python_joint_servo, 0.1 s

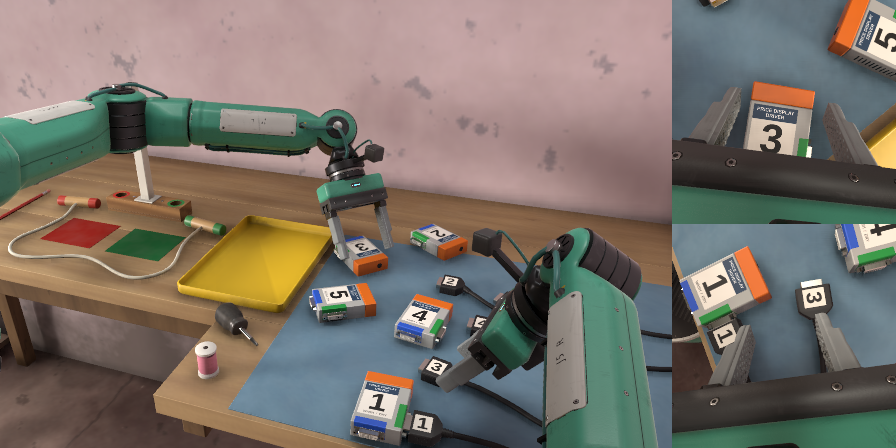R joints 75 21 -71 74 -74 88 -74, 630 -13 64, -32 47 -82, 82 57 1, 57. L joints 80 55 -85 77 -61 72 -72, 672 330 40, 3 -58 -82, -100 -5 0, 77. Torso joints 527. Camera 270 -464 544, 35 81 -46, 92 -40 0
right.servo_j([1.302, 0.373, -1.243, 1.296, -1.295, 1.537, -1.286])
right.gripper.move(0.057)
left.servo_j([1.398, 0.964, -1.487, 1.343, -1.069, 1.259, -1.260])
left.gripper.move(0.077)
torso.move(0.527)

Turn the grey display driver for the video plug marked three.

left.servo_j([1.372, 0.960, -1.488, 1.339, -1.080, 1.231, -1.278])
